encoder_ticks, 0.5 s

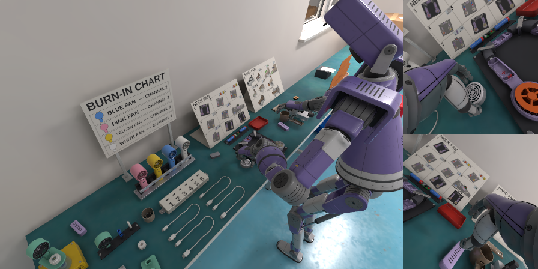R joints 29 62 -60 131 -21 -56 79, 397 -184 114, 39 1 -92, 91 15 38, 64, tips 15 7 125, 24 87 125, 6 86 126, -10 40 66. L joints 23 56 -46 116 11 -55 59, 384 225 25, 0 0 -100, -100 5 0, 67, tips 15 -6 124, 24 -87 125, 6 -88 125, -10 -40 66. Torso joints 498. Base. Camera -23 918 899, 56 -51 -65, -70 -71 -5
2383,2758,1370,3534,1811,1407,2949,64,15,7,125,24,87,125,6,86,126,-10,40,66,2315,2682,1526,3371,2168,1427,2716,67,15,-6,124,24,-87,125,6,-88,125,-10,-40,66,498,0,0,2048

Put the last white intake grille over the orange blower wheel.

2382,2758,1370,3534,1810,1408,2950,64,15,7,124,25,87,125,7,87,125,-10,41,65,2309,2675,1525,3357,2157,1438,2717,61,15,-11,124,24,-81,125,6,-83,125,-10,-40,66,498,0,0,2048
